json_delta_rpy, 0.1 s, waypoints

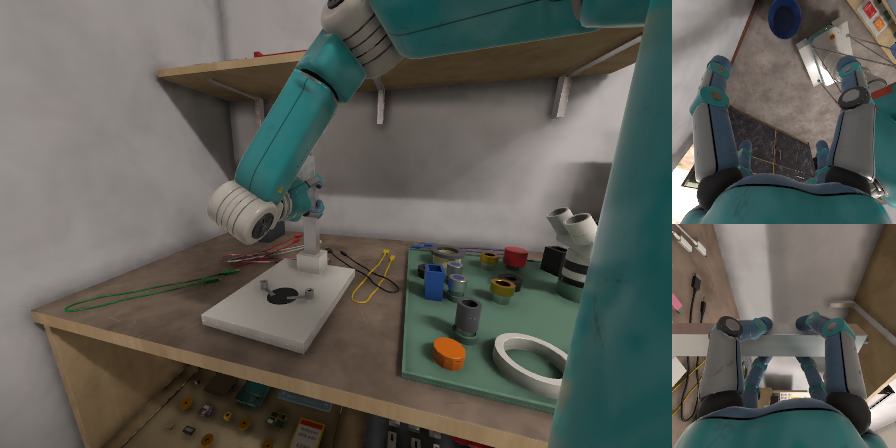R 534 -436 199, 37 -93 0, -66 -26 71, 39, tips 0 -26 122, 26 0 122, 0 26 122, -26 0 122. L 374 303 397, -5 0 -100, 28 -96 -2, 126, tips 0 73 123, 73 0 123, 0 -73 123, -73 0 123. Base. Head -49 14. Camera 139 -70 269, 64 -73 -25, -75 -66 0

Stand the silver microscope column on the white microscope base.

{"right": {"position": {"x": -0.4, "y": 0.0, "z": -1.8}, "rotation": {"roll": 0.3, "pitch": 0.3, "yaw": -0.8}, "grip": 0.19, "thumb": {"thumb_x": 0.0, "thumb_y": 25.4, "thumb_z": -13.4}, "index": {"index_x": -36.0, "index_y": 0.0, "index_z": -22.0}, "middle": {"middle_x": 0.0, "middle_y": -36.1, "middle_z": -22.5}, "ring": {"ring_x": 36.1, "ring_y": 0.0, "ring_z": -22.3}}, "left": {"position": {"x": -0.7, "y": 0.8, "z": -0.2}, "rotation": {"roll": 0.3, "pitch": 0.1, "yaw": 0.3}}, "base": {"forward": 1.0, "left": 0.0, "turn_left": 0.0}, "head": {"pan": 0.1, "tilt": 0.0}}
